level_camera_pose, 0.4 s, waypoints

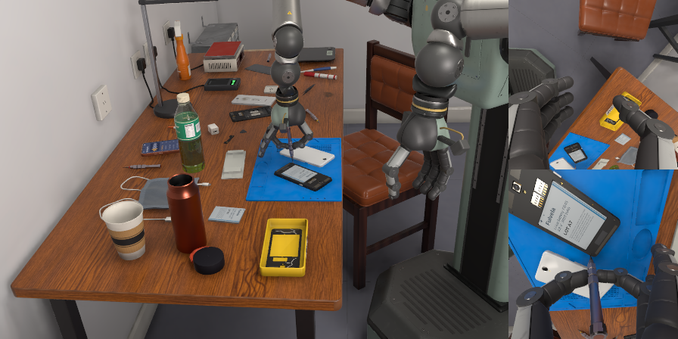R 44 711 1353, 1 100 9, -99 0 14, 5, tips 0 -13 129, 23 81 144, 0 10 131, -23 81 144. L 245 553 862, -16 98 -8, -90 -18 -40, 52, tips 0 36 145, 23 -34 146, 0 -34 146, -23 -34 146. Base. Camera 770, -4 49 87, 100 8 0
R511678588501600509401500514005t500500500i500500500m500500500r500500500 L561638465484598492410482460052t500500500i500500500m500500500r500500500 B500500500

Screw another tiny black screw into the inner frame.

R511678589507600507429500571000t500522483i500501500m500467467r500501500
